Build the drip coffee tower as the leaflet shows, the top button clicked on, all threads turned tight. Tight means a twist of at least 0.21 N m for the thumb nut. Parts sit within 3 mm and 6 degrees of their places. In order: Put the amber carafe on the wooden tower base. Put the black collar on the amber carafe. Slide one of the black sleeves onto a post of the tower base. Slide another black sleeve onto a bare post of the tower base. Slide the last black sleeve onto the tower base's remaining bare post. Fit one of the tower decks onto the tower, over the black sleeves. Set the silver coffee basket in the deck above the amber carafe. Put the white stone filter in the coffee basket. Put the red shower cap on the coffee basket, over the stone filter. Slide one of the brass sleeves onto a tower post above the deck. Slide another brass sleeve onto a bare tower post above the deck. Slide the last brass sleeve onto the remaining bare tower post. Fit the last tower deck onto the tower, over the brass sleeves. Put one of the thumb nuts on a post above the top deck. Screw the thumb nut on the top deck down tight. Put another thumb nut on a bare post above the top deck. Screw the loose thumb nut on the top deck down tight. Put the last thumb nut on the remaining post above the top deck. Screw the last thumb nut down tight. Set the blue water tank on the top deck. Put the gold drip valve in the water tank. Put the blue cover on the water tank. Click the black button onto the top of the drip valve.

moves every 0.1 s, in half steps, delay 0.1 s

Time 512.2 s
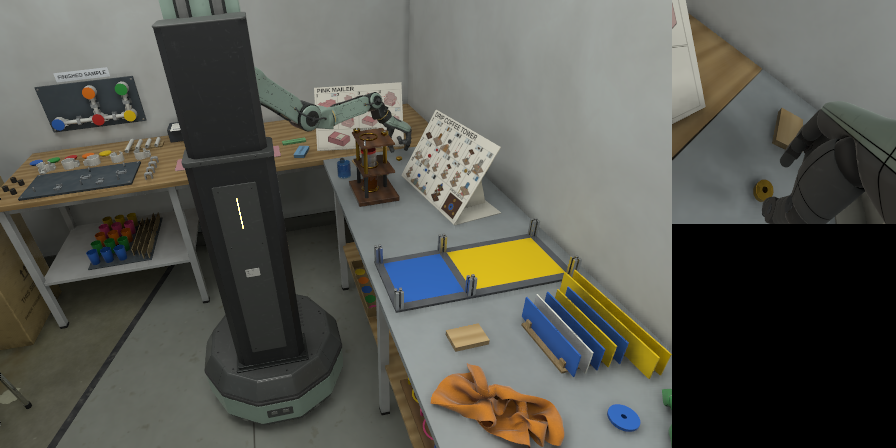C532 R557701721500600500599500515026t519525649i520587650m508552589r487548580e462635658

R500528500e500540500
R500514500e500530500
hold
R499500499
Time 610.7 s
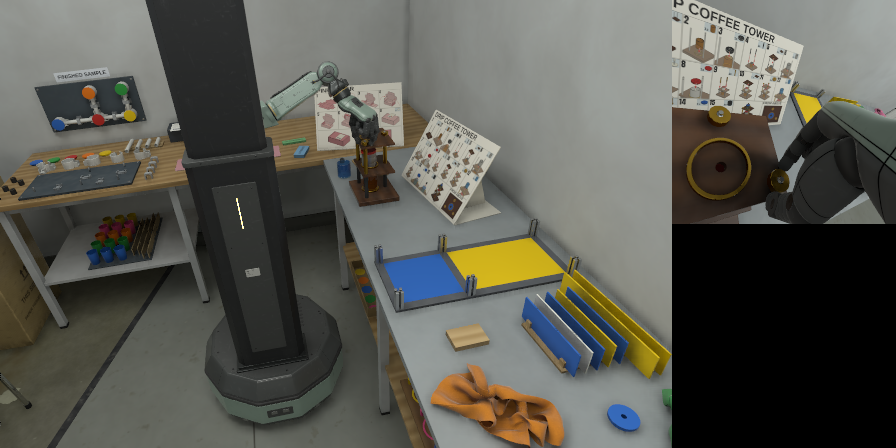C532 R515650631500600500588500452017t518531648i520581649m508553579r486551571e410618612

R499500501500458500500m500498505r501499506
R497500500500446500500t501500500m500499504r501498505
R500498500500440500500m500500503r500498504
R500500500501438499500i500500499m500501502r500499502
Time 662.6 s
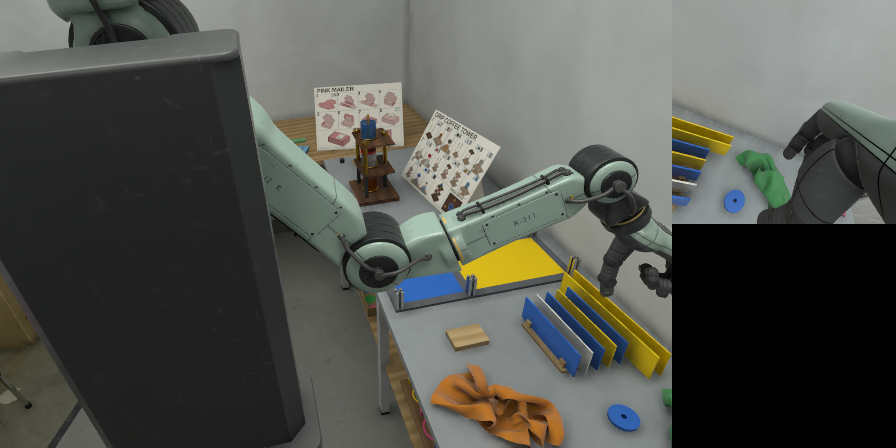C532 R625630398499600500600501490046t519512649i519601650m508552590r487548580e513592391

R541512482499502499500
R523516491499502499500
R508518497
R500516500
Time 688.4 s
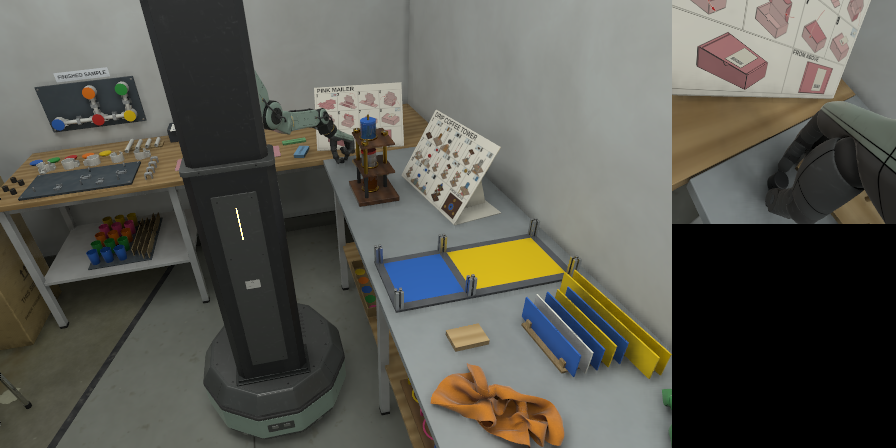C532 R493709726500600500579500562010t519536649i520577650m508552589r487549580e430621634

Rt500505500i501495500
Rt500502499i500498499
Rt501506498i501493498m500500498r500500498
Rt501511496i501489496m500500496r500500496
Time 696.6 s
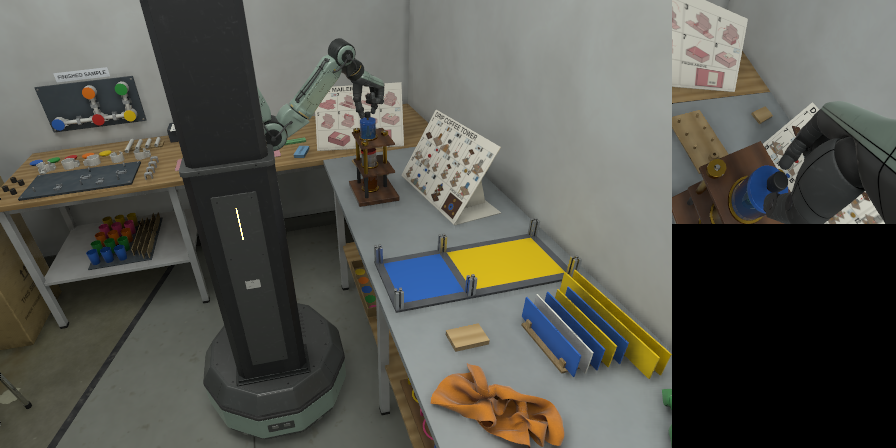C532 R520630648500600500576500565019t519530648i520583650m508552585r487550575e437627605

Rm500500503
R500496500m500500503
R500484500r500500501
R499474499t500497500i499502500
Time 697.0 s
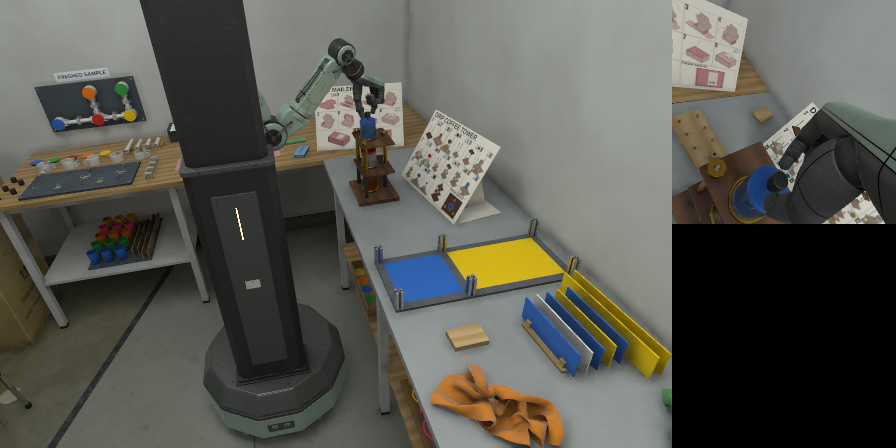C532 R520629648500600500576500565018t519530648i520583650m508552589r487548579e438627605

R489472492t500493500i499506500m500501500
R477476480t500492500i499508500
R459478468
R443482455
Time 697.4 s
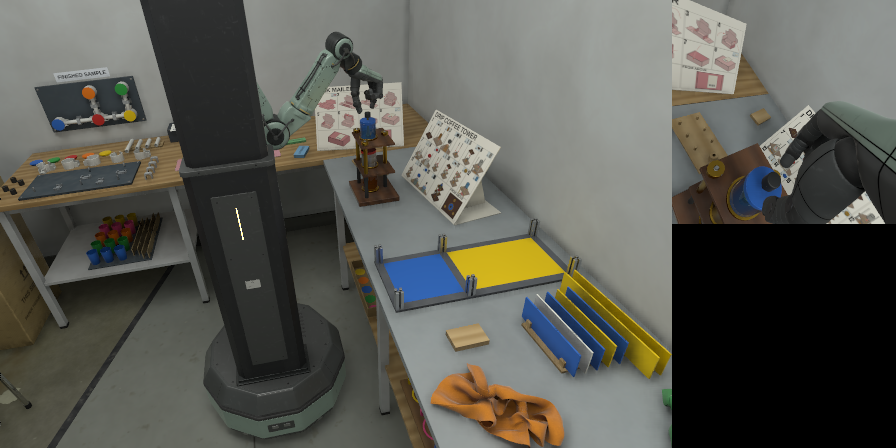C532 R516623645500600500576500565029t519523648i519589650m508553589r487549580e437627604

R433500445500498500500
R428520439
R431540439
R436552442
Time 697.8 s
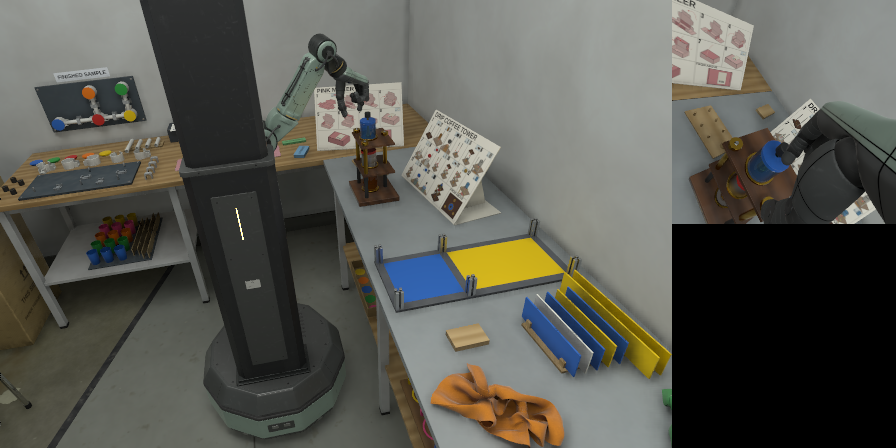C532 R502625633501600501575499566031t519522648i519591650m508553589r487549580e422631597

R445564445
R452570446499498501500
R459576448
R467578448
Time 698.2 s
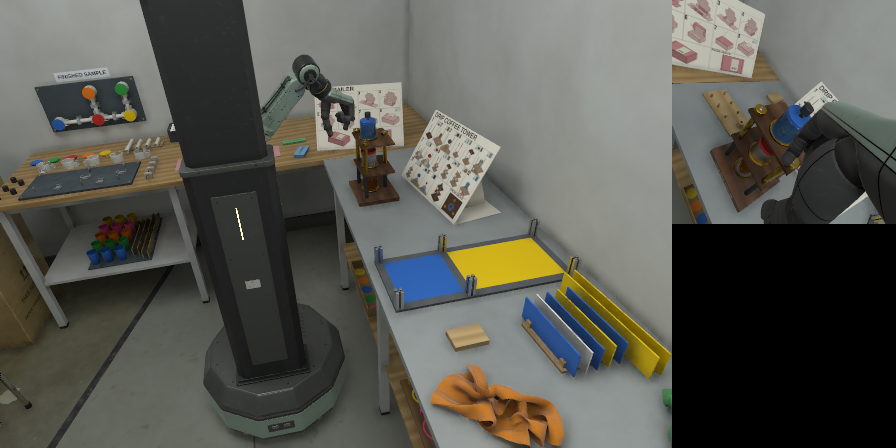C532 R490639621501600501574499567031t519522648i519591650m508553589r487549580e399632595

R479574451
R489566455499498501500
R497552469
R500540483
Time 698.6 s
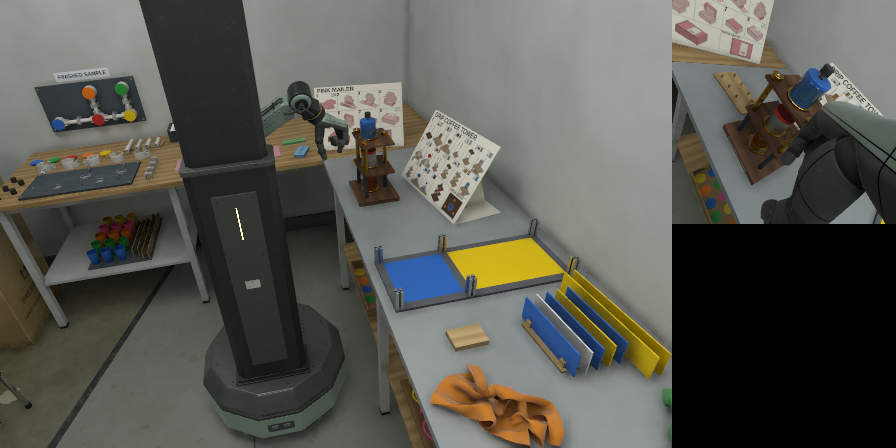C532 R486654611500600501574500567031t519522648i519591650m508553589r487549580e389631597

R500526494
R499516499
R499510499
hold
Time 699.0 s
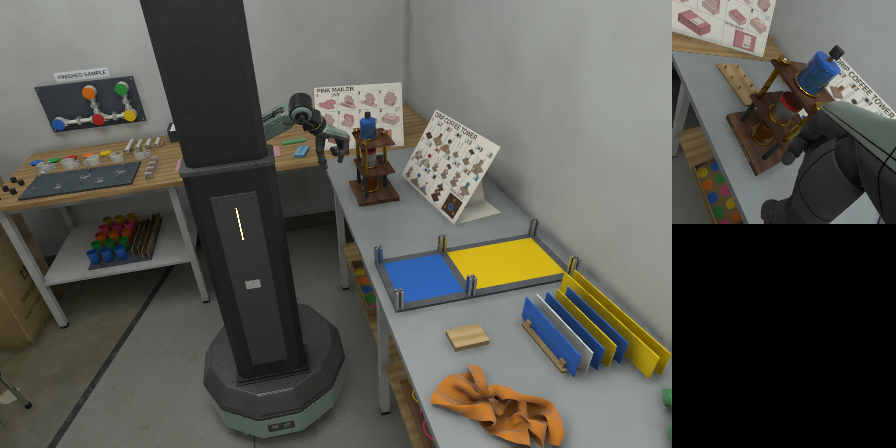C532 R486660610500600500574500568031t519522648i519591650m508553589r487549580e387631598

hold
hold
hold
R500500506499494496500t500502500i500498500
R501502510497488492500t500505500i500495500
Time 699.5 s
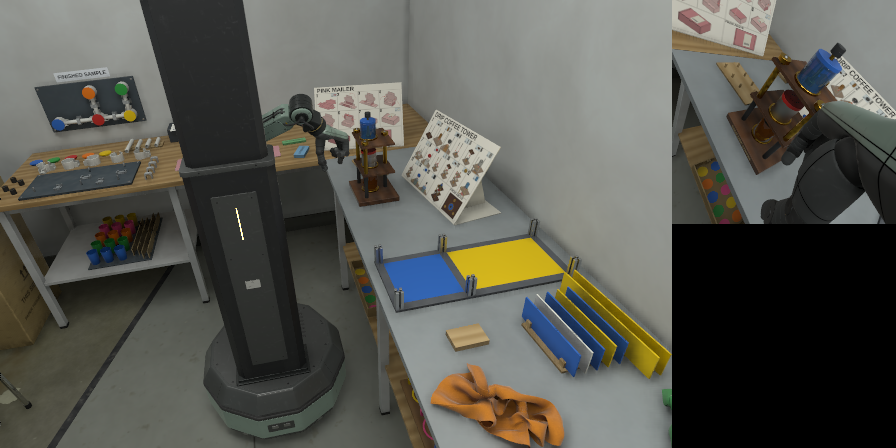C532 R486660610500600500573500568031t519522648i519591650m508553589r487549580e387630598

R503506514494482489500
R501508518494476486500t500504500i500495500
R501510521494470483500t500503500i501495500
R501510521494468480500t500503500i501495500
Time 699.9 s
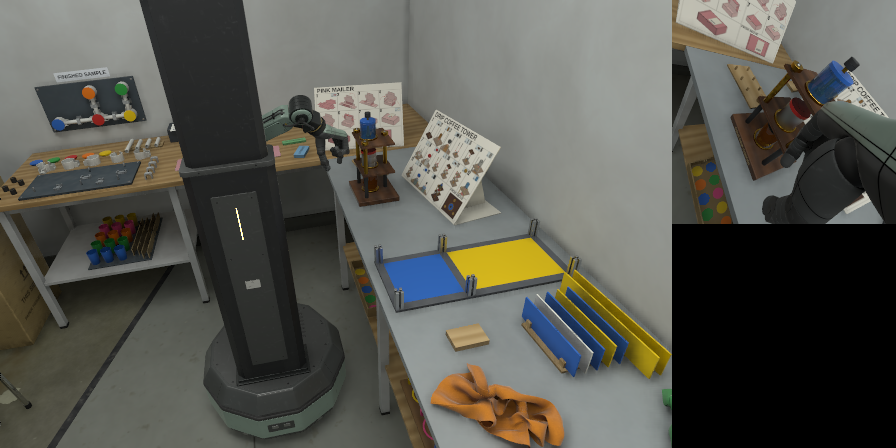C532 R487661613510599497562496579023t519527648i519586650m508553589r487549580e385630597

R503510523496468479500t500503500i501495500
R501512521494470480500t500503500i500496500
R501512521494470480500t500503500i500496500
R501510521496468479500t500504500i500496500
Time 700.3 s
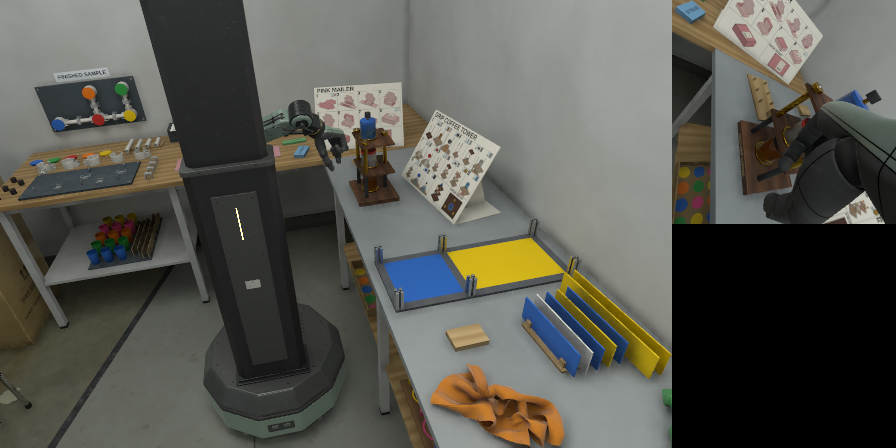C532 R488664618526596496540493591017t520530648i520580650m508553589r487549580e382630596

R501510521497468480500t500504500i500496500
R503512520497468480500t500504500i501496500
R503512520499468479500t500504500i501495500
R503512520499468479500t500504500
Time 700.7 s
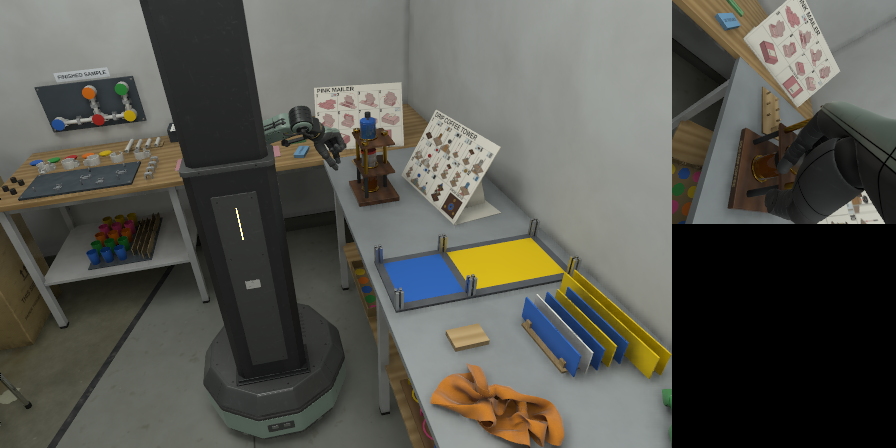C532 R489666623541591502515491598010t520535648i521575650m508553589r487549580e381629596

R504512518499468479500t500504500i500496500
R504512518499468479500t500504500i500496500
R504512518500470480500t499504500i500496500
R504510518500470480500t499504500
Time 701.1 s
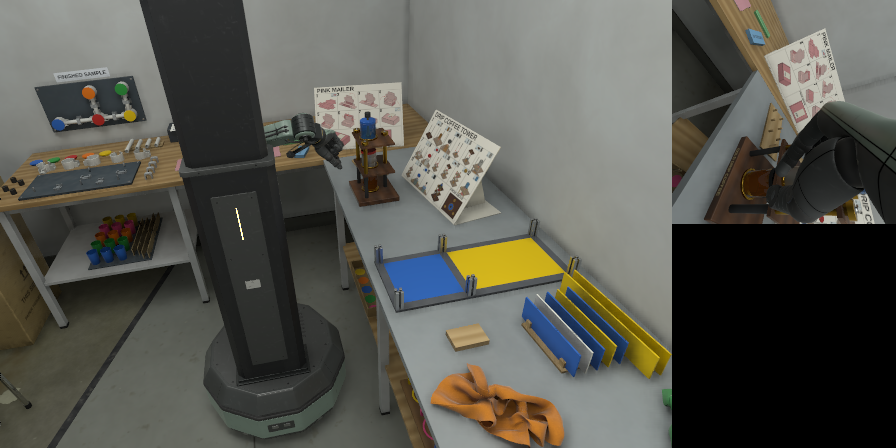C532 R491668627554583512490492599003t520540649i521570650m508553589r487549580e382630596

R504512518500468480500t500504500
R504512518501468479500t501504499i501495499
R504512518503468480500t502515495i503483494m500500497r500500497
R504512516503468480500t500499500i500501500m499500500r500499500
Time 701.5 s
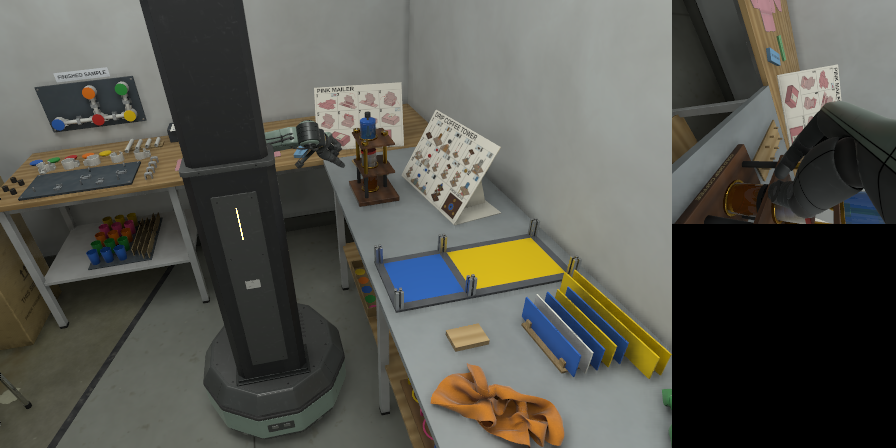C532 R492670632562574527465495594000t520545648i522566650m508553589r487549580e386630596

R506510514501472482500t500508498i501494498m500500499r500500499
R504510513503478486500t499496502i499505502m500500502r500500502
R503512508501484490500t500501500i500499500m500500501r500500501
R501516504500490494500t500497501i499504501r500500501
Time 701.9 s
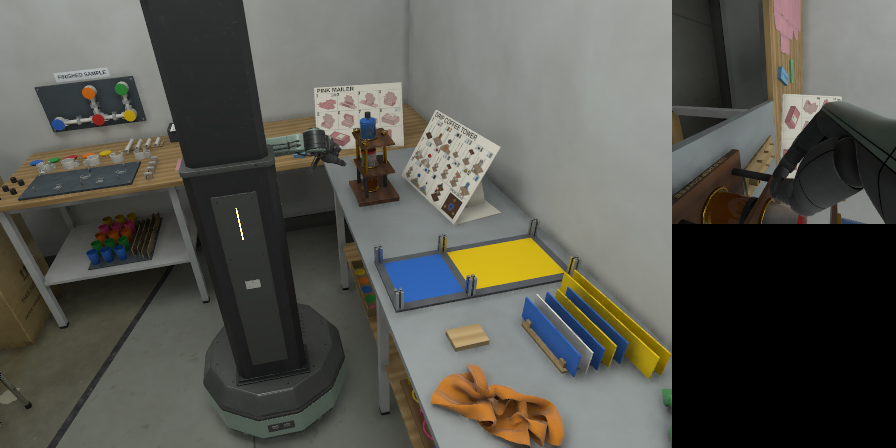C532 R493672636564565541447499585000t519546648i522565650m508553589r487548579e390631596

R500518503
R500518500
R500512500
hold
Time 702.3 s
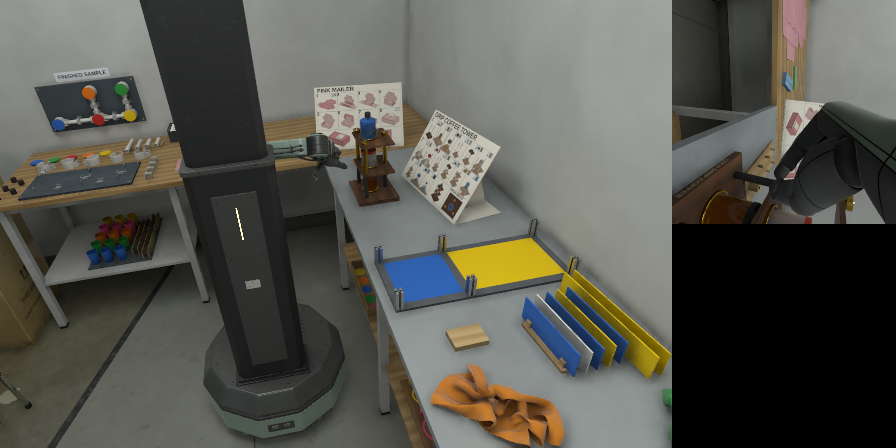C532 R493676636564564542445500583000t520545648i522567650m508553589r487548580e391631596

hold
hold
R511500508
R524498516
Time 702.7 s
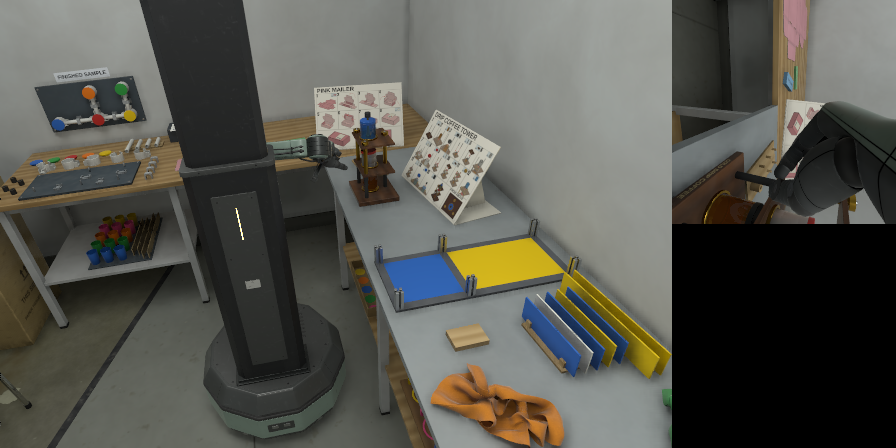C532 R494676637564564542445500583000t520545649i522568650m508553589r487548580e392631596

R531498520
R534500523
R533500521
R527500516
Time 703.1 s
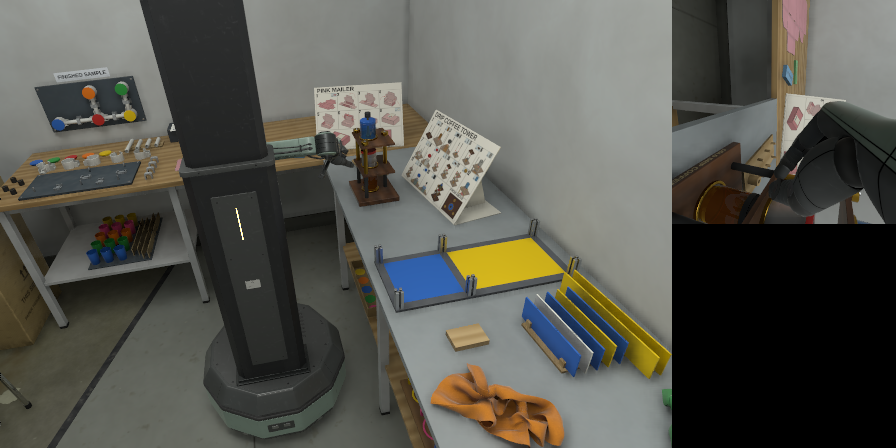C532 R501676642564565542445500583000t520545649i522568650m508553589r487548580e399632595

R521498513501500499500
R517498511
R516498510
R514500508
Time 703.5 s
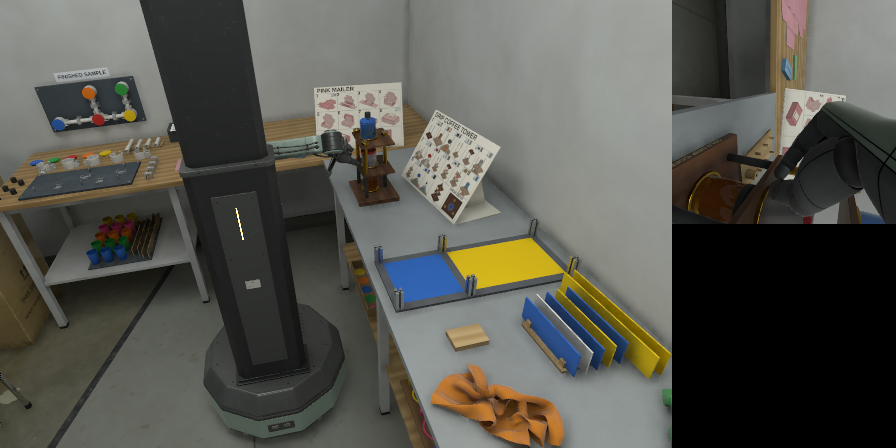C532 R506676644564564542445500583000t520545649i522568650m508553589r487548580e403632595

R510500507
R507500504
R506500503
R506500503
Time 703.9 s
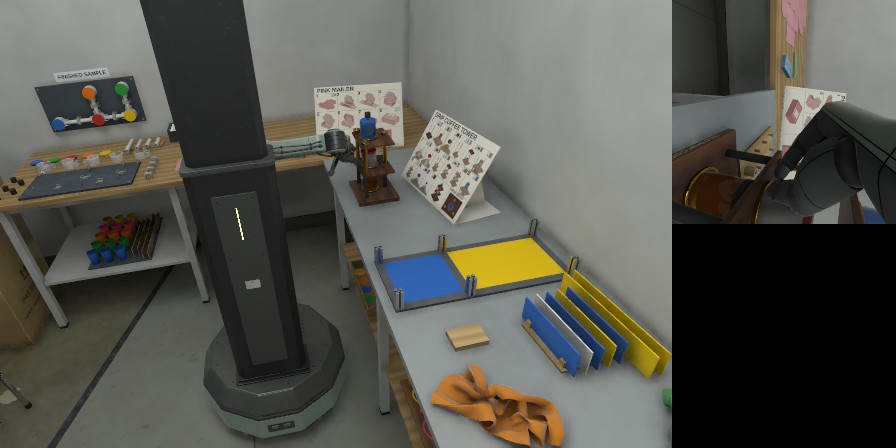C532 R507676645564564542445500583000t520545649i522568650m508553589r487548580e405632595

R504500501
R504500501
R504500501
R504500501
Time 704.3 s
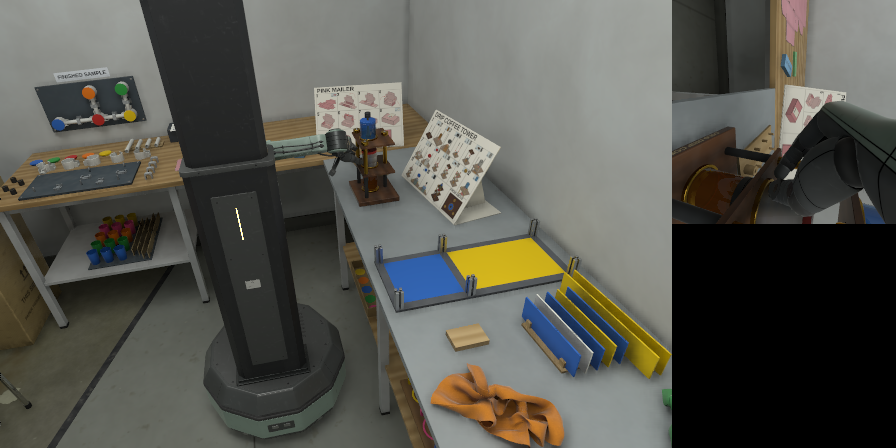C532 R508676646564564542445500583000t520545649i522568650m508553589r487548580e406632595

R503500503
hold
Rt499499500
R500500500
R499500499
R493500496
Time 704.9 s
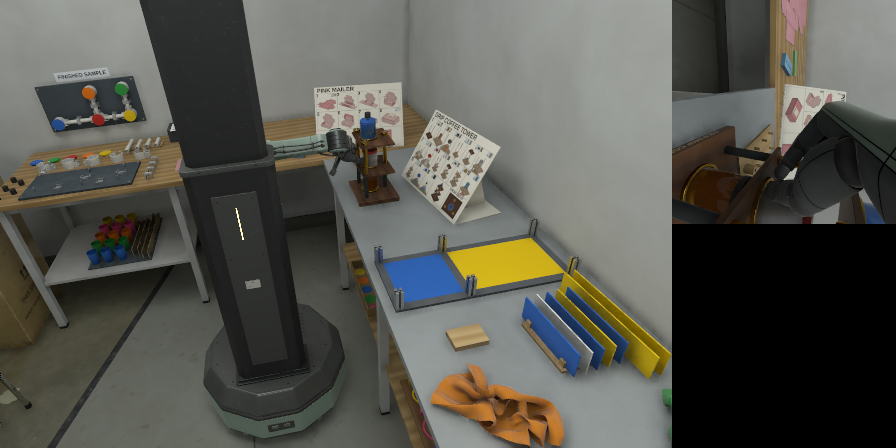C532 R509676646564564542445500583000t520545648i522568650m508553589r487548580e406632595

R484500493
R476500487
R470500482
R463500477
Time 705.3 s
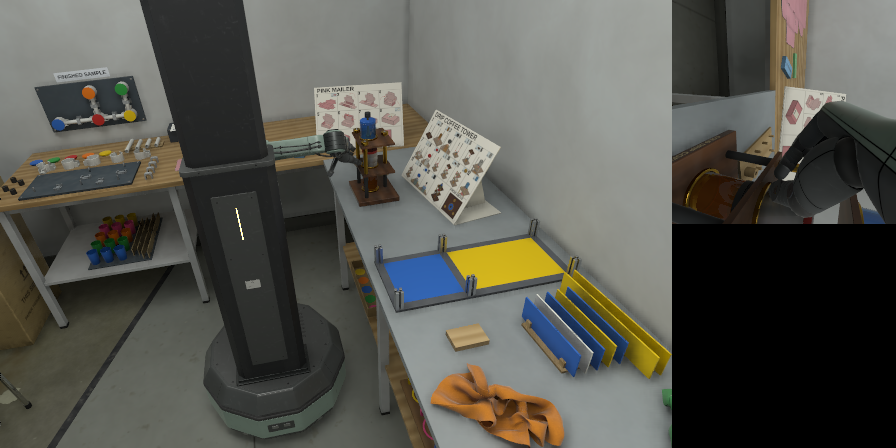C532 R505676644564564542445500583000t519544648i522568650m508553589r487548580e401632595

R459500473t500498500i499503500
R456500470t500495500i499506500
R460498472500502503500t500492500i499509500
R473496479499508507500t501490500i499511500
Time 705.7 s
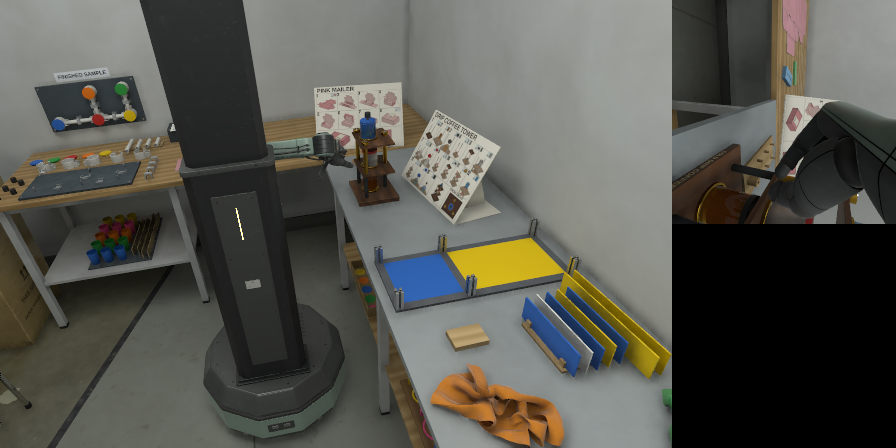C532 R496676638564564542445500583002t519541648i521571650m508553589r487548580e392631596

R487492484499516510500t501489500i499511500
R494488486497522514500t500488500i498511500
R494484486497528517500t500488500i499511500
R496482484497530520500
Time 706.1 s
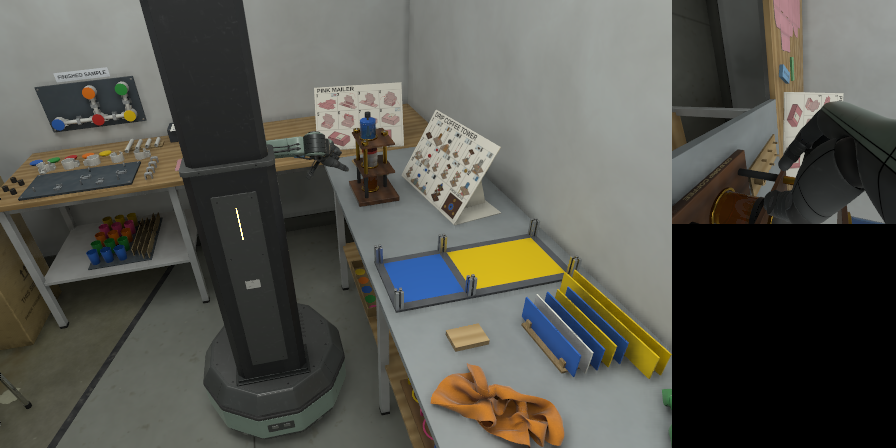C532 R493674634563570533457496590022t520528648i520585650m508553589r487548580e387631596

R494482483499530521500
R496482482500530520500
R496482482500532520500
R496482482500532520500
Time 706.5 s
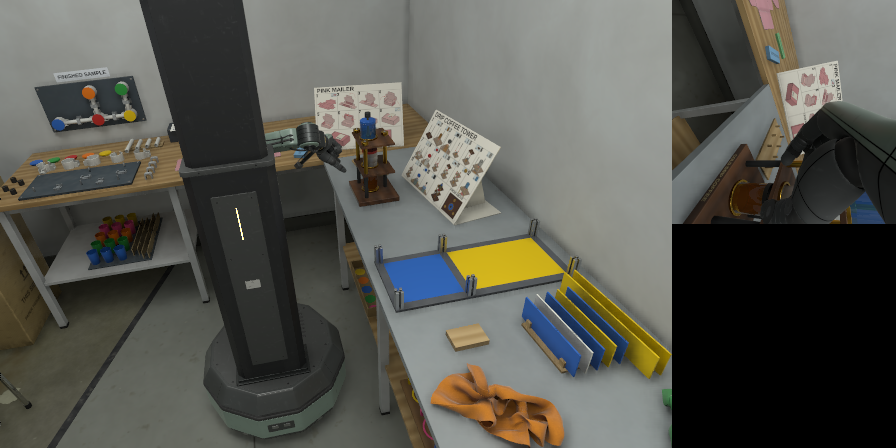C532 R491670629557580518480492598031t520521648i520591650m508553589r487548580e383630597

R497482483500530520500
R497482483500530520500
R496482482501532521500
R497482480503532520500
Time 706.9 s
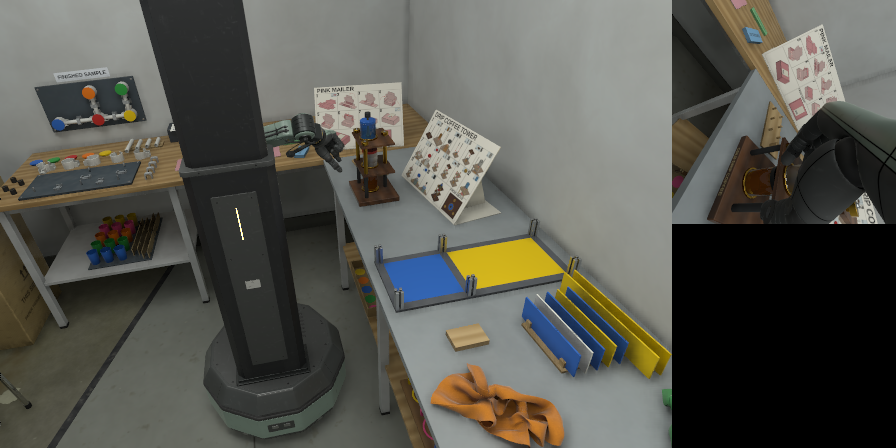C532 R490667625547588506505491599031t520521648i520591650m508553589r487548580e381629596

R497484480503530520500
R497484480503530520500
R497482480503530520500
R497482480503532520500
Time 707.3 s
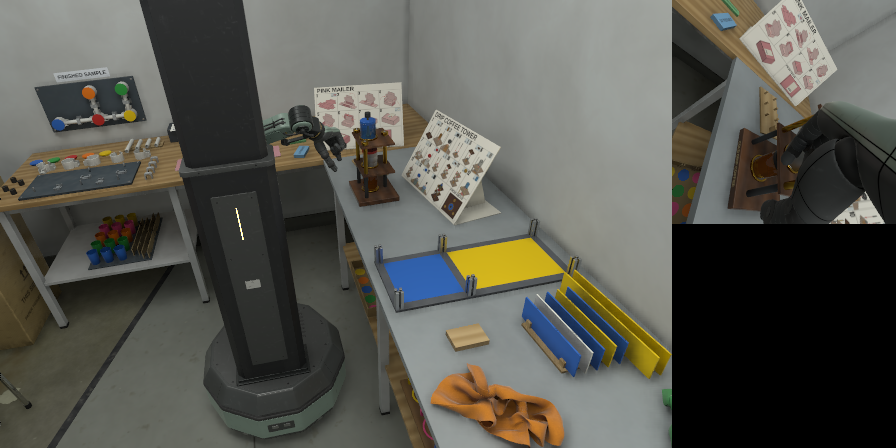C532 R489663620533594499530491595031t520521648i520591650m508553589r487548580e382630597

R499484479504532521500
R499484479506530520500
R499484479506530520500
R499484479506530520500
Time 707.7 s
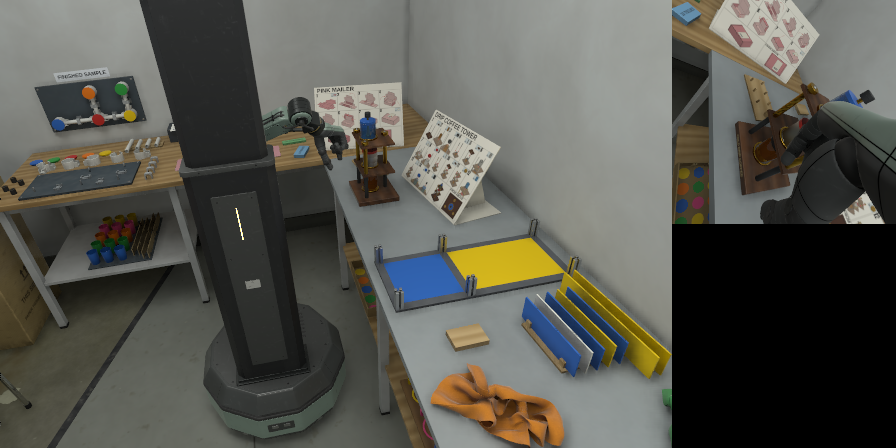C532 R487660615517598497552494585031t520521648i520591650m508553589r487548580e384630597

R499484479504530518500
R499486482504528516500
R499490484504522513500
R499500490504514510500
